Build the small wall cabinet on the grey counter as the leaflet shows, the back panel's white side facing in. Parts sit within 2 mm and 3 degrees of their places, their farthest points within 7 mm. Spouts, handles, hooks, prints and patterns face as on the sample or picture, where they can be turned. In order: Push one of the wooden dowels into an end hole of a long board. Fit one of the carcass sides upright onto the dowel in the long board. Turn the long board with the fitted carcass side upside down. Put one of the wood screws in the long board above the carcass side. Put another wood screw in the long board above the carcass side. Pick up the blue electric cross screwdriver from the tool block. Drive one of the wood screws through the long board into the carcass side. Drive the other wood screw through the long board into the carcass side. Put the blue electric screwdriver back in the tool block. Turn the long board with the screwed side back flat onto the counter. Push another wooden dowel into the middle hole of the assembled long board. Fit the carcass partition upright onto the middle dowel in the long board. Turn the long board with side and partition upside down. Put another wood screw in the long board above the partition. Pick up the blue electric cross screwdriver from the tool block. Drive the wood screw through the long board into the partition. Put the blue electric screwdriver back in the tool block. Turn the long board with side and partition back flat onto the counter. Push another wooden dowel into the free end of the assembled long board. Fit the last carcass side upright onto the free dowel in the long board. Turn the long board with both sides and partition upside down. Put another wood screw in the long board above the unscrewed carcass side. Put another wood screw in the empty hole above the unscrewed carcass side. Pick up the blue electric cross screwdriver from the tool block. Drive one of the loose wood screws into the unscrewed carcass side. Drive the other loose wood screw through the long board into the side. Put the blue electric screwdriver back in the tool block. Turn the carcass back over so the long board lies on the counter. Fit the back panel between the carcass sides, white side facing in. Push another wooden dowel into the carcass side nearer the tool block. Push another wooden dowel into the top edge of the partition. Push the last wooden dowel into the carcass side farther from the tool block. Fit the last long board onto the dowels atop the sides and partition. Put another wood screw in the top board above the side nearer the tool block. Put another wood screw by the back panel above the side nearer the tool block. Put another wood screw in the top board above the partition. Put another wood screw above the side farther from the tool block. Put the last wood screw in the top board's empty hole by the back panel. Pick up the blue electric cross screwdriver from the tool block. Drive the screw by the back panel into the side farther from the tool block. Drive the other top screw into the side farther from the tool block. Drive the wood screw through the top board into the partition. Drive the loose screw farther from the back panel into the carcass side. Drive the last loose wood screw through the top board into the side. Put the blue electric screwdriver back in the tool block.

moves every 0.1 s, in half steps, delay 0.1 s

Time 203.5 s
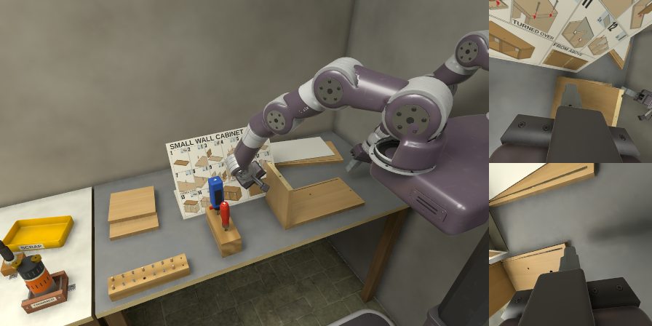C535 R609698522458589516590538520000e647589477 L513684482535575555577443530000e525584424

hold
R507476496 L495478487497502503520
R519436493 L481444466489502507500
R532404490500500498500 L470416446483502513500
R548390486 L462404431477502516500
